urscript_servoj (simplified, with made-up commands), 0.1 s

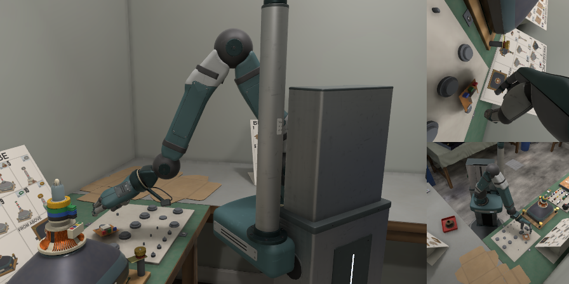R joints -57 20 136 -35 -62, 359 422 76, 74 17 -65, -21 98 1, 24, tips 15 20 124, 15 74 126, 6 43 74. Torso joints 489. Base. Camera -582 634 473, 83 -51 -21, -52 -85 0
servoj([-0.9989, 0.3524, 2.3696, -0.6176, -1.0850])
rq_move(191)
set_thumb([0.015, 0.020, 0.124])
set_index([0.015, 0.074, 0.126])
set_middle([0.006, 0.043, 0.074])
set_torso([0.489])
set_base([0.000, 0.000, 0.0000])

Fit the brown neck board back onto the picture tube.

servoj([-0.9989, 0.3813, 2.3673, -0.6436, -1.0847])
rq_move(204)
set_thumb([0.015, 0.025, 0.124])
set_index([0.014, 0.069, 0.126])
